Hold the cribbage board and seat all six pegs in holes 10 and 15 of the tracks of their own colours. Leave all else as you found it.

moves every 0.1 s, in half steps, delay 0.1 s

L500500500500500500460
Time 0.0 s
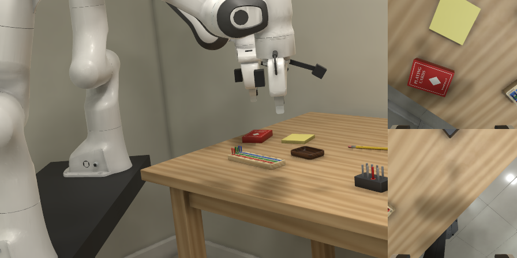C512 R543569613500600500487500401080e432479587 L536584732500600500487500401080e437472754

R498502507503490501500 L495500491499502498460
R499506520503476503500 L487502477498504494460
R497512537506460504500 L473504457496504491460
R497518555510446505500 L464508439497506486460
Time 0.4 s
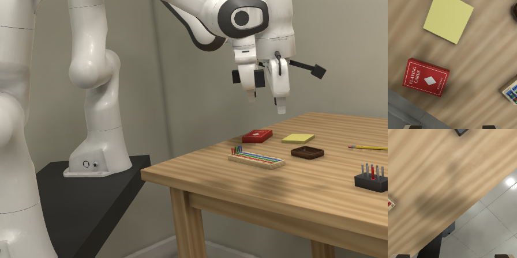C512 R543570615499600501496501400080e433480587 L535584730502600499486500401057e435471754

R496522563512440504500 L456512429496508484472
R496524563511440502500 L455514427496508484500
R496528563513440501500 L456518429497508486500
R496530562515440501500 L458522428497508486500
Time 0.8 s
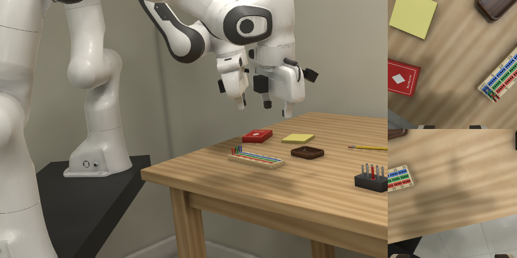C512 R542575629493599508544511411080e437483589 L525587713514599496480499402021e430470752

R497532559515442501500 L458530430496508484500
R497534559516442498500 L460538434496508484500
R497534559518442497500 L469540447496508484500
R497538555518444497500 L480542465497508486500
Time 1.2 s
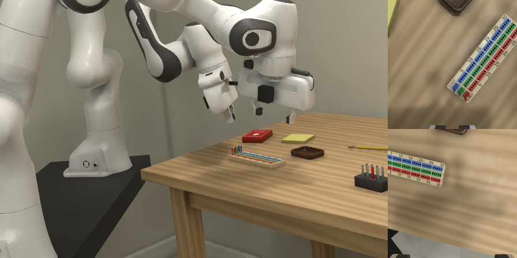C512 R541582642488598516579519442080e444487590 L516593698525597493475500403012e430471749

R497538555518444495500 L490536480496508489500
R497540553519444495500 L496530491497506493500
R497542553521444494500 L499520498498504494500
R496546551521444492500
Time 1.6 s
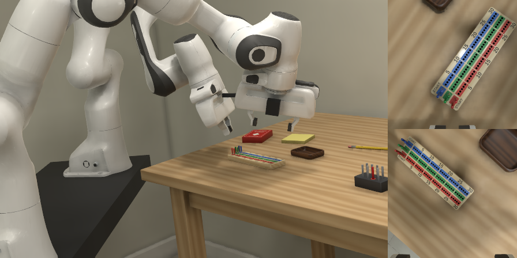C512 R540589653483596522595522479080e451494591 L514599694532594491471500404012e438473747

R497550548522444490500 L501502502
R497550544524444491500
R498550533524446491500
R498544524524446489500
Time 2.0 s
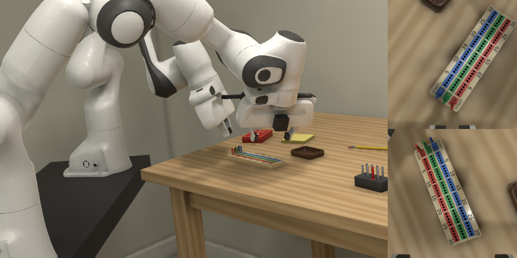C512 R540601665477593529594514531080e458503591 L513601694533594490470500405012e440473747

R499532515521454488500
R500522506516468492500
R499512503509482496500
R500504500504494499500
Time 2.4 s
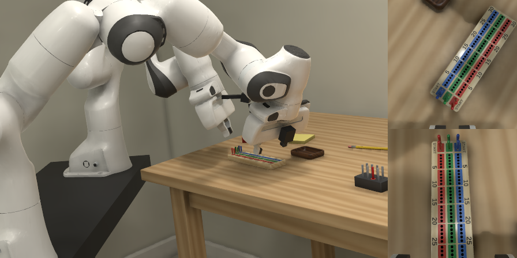C512 R539608668473590534580501560080e463510589 L513601695533594490470500405012e440473747

R500500500
hold
hold
R498516501500500500492 L502520499
R498532501 L502538499
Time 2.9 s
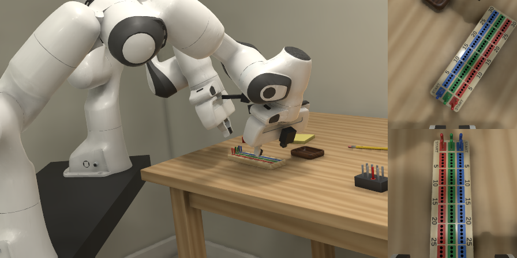C512 R539608667473590535579500561080e464511588 L514601695533594490470500405012e440473747

R498540501 L500540500
R498532501 L498526501
R500522500 L498514501
R499516498 L501506502
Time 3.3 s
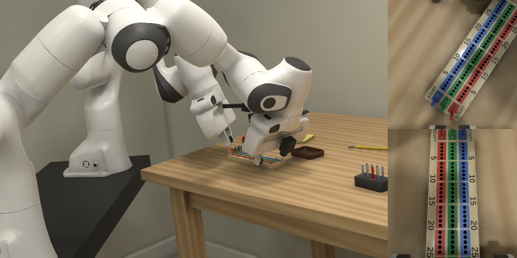C512 R539615668473590535579500561072e465514589 L513608694533594490470500405012e447476744

R500506500
hold
hold
R499500498500500500460
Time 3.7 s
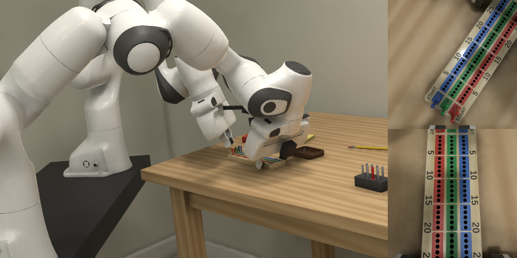C512 R539617668473590535579500561072e466516589 L514608695533594490470500405012e448477744

R499500498500500500460
R502500499500500500460
R502498499500500500460
R500500500500500500490
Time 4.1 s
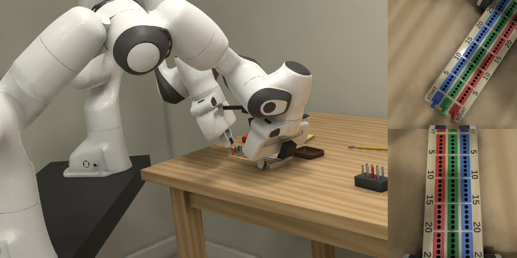C512 R539617668473590535579500561058e466516589 L514608695533594490470500405012e448477744

R500500500500500500490
R500502500500500500490
R496512500
R493524498
R491526499
hold
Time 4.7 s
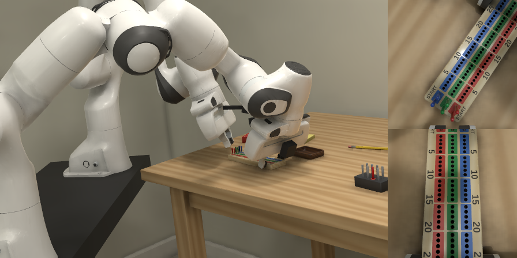C512 R539617668474590535579500561055e466516589 L513608695533594490470500405012e448477744

hold
L502512499
L502524499
L503524501
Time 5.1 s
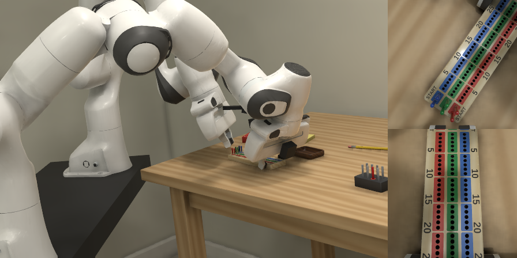C512 R539618667474590535579499561055e466516589 L514609694533594490470500405012e448477744

L500516500
L500510500
L500506500
hold
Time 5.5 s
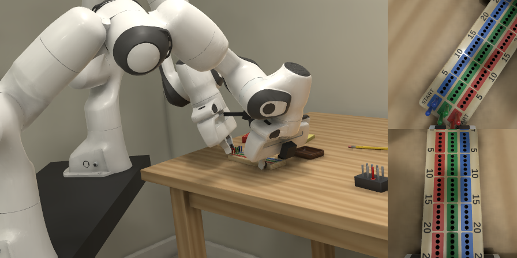C512 R539618667474590535579499561055e466516589 L514613694533594490470500405012e452479741

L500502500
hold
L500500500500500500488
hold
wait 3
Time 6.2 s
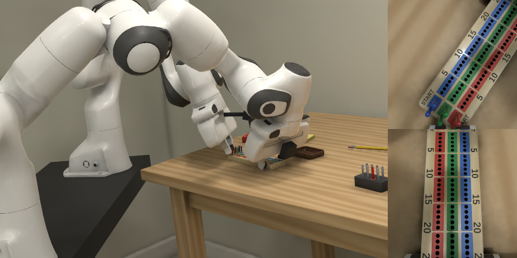C512 R539618667474590535579499561055e466516589 L514613695533594490470500405012e452480741

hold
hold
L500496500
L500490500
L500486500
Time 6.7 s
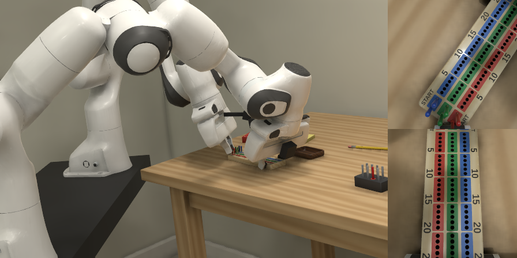C512 R539618667474590535579499561055e466516589 L514613695533594490470500405003e452479741

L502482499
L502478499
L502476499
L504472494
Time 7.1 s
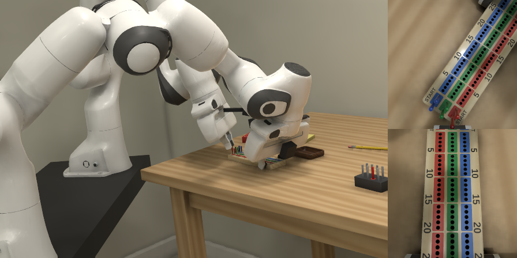C512 R539618667474590535579499561055e466516589 L514609695533594490470500405004e449477744

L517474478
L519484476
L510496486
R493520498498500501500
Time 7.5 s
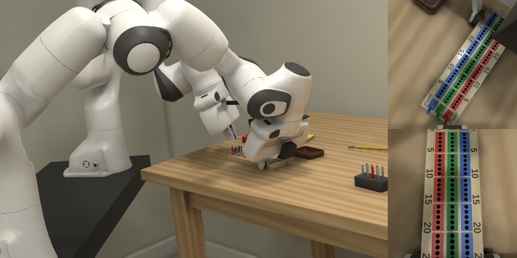C512 R539618667474590535579499561055e466516589 L516604691533594490470500405000e446476745

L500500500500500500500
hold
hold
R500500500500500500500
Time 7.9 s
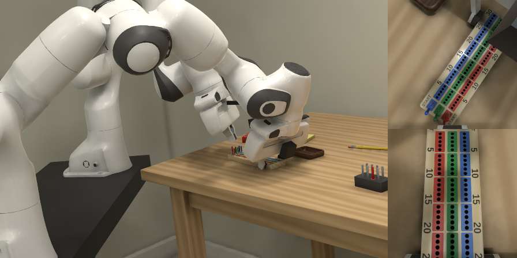C512 R539618667474590534579499561055e466516589 L516604691533594490470500405000e446476745

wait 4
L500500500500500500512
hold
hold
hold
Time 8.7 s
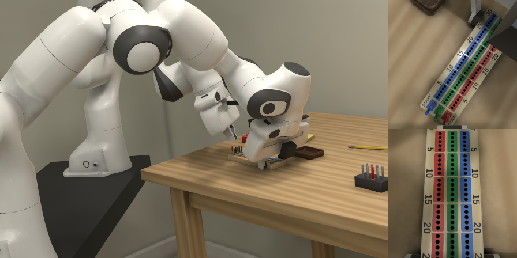C512 R539618667474590534579499561055e466515589 L516604691533594490470500405000e446476745

hold
R498506501 L494504507
R494516500501500502500 L486512518
R493520498 L484516521
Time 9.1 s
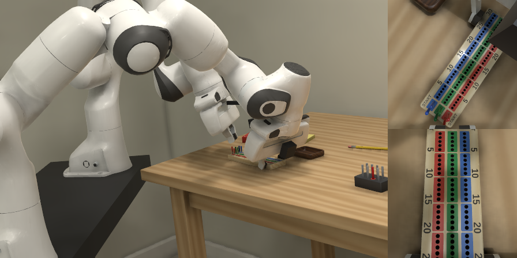C512 R539618667474590534579499561055e466515589 L516605691533594490470500405012e446476745

L490518514
L498518505
L500520500
L500520500
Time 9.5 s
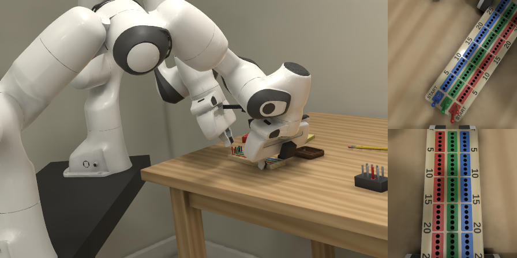C512 R539618667474590535579499561055e466516589 L514608695533594490470500405012e447477744

L500518500
L500514500
L500508500
L500504500
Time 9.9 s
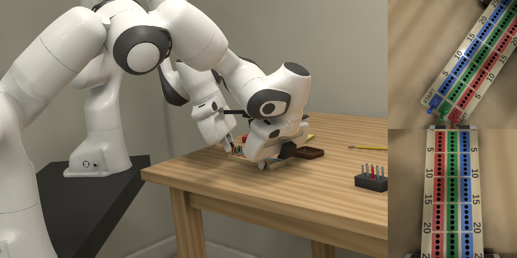C512 R539618667474590535579499561055e466516589 L514612694533594490470500405012e451479742

hold
L500500500500500500488
L500500500
hold
hold
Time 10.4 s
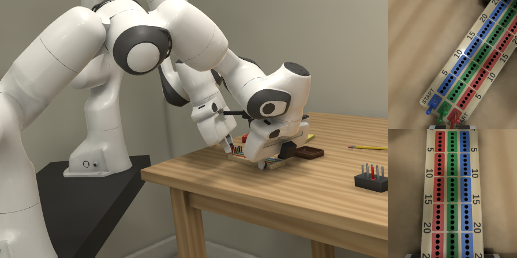C512 R539618667474590535579499561055e466516589 L514612694533594490470500405012e451479742

hold
hold
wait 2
L500498500
L500494500
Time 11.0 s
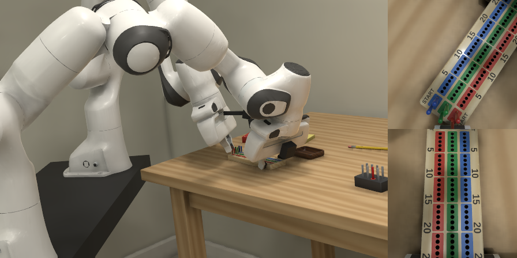C512 R539618667474590535579499561055e466516589 L514612694533594490470500405003e451479742

L500490500
L500486500
L502482499
L502478499
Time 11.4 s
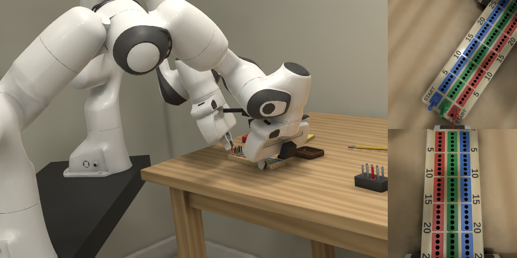C512 R539618667474590535579499561055e466516589 L513610694533594490470500405003e449478743

L504478494
L510476488
R493522498 L528480466
L543486445
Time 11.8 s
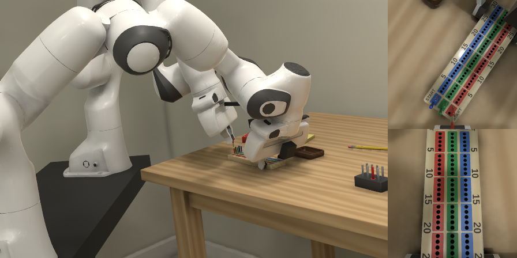C512 R539618667474590535579499561055e466516589 L515605692532594490470500405003e446476745

L551500431
L550510434
L536520454
L519522478
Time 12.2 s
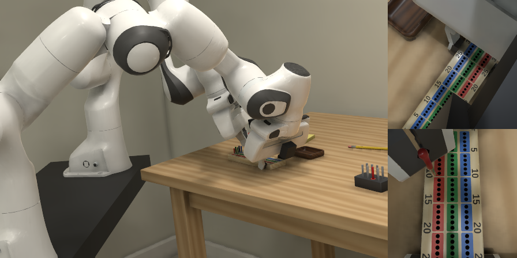C512 R539618667474590535579499561055e466516589 L526605679532594490470500405003e452480740

L508518493
R493520498 L503512497
hold
hold
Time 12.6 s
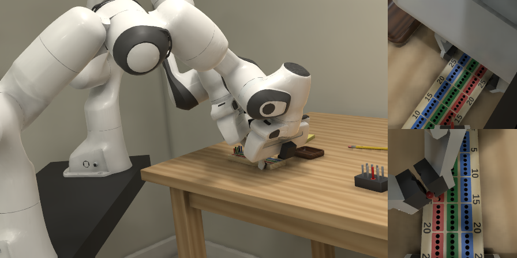C512 R539618667474590535579499561055e466516589 L527609677533594490470500405003e456483737

hold
L500508500
L498516501
L498522501
L500520500
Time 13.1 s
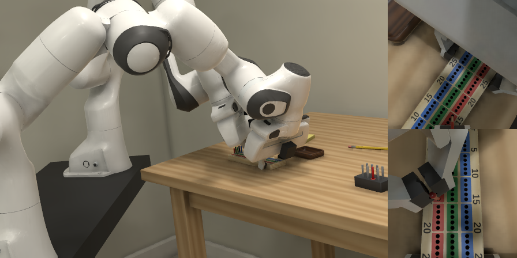C512 R539618667474590535579499561055e466516589 L527611677533594490470500405003e457484736

L500520500
L501518502
L499512503
hold
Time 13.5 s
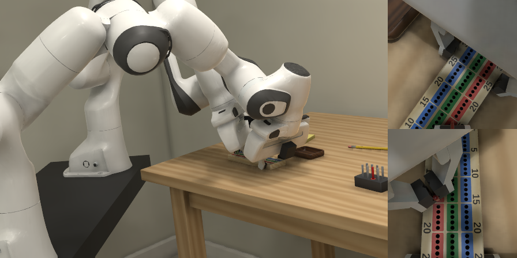C512 R539618667474590535579499561055e466516589 L527613677533594489470500405003e458485734

hold
L498506501
L500502500500500500510
L500502500500500500509
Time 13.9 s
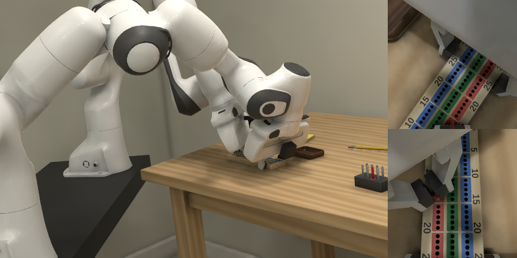C512 R539618667474590535579499561055e466516589 L527613677533594489470500405003e458485734

hold
hold
hold
hold
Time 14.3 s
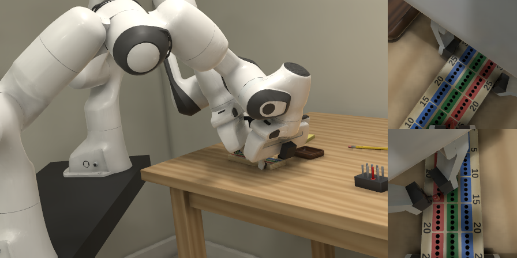C512 R539618667474590535579499561055e466516589 L527614677533594490470500405013e458485734

L500496500
L502488499
L502478499501504502500
L501470502501516502500
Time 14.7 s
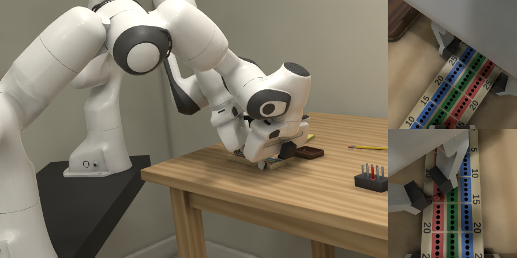C512 R539618667474590535579499561055e466516589 L527613677533594489470500405012e458485735

L500466504500530500500
L499472509500538500500
L498480516500538500500
L494490524498536501500
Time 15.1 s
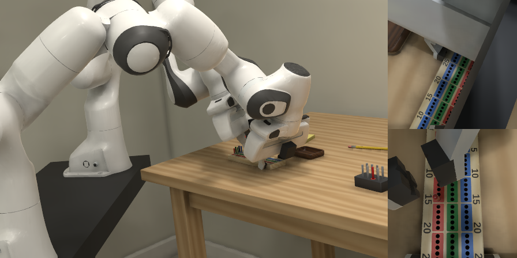C512 R539618667474590535579499561055e466516589 L527606678530594484451500413012e456482742

L491496527498538501500
L489500532500538500500
L490502536500538500500
L489502538500538500500
